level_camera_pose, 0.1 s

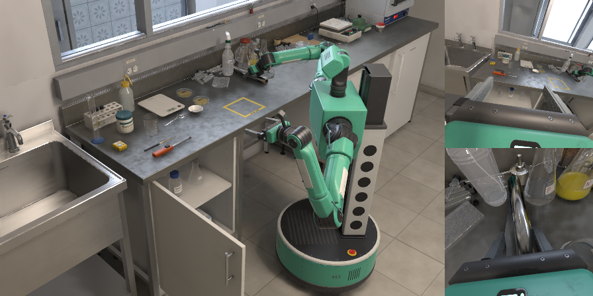R 160 1232 2753, -48 69 55, 75 0 66, 59. L 140 975 1687, -68 17 71, 72 -4 69, 110. Camera 2155, 0 54 84, 100 0 0
R540808938452569555575500566059 L535744672432517571572496569110

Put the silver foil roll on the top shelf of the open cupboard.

R540808938452569555575500566054 L535744672432516571572497569110
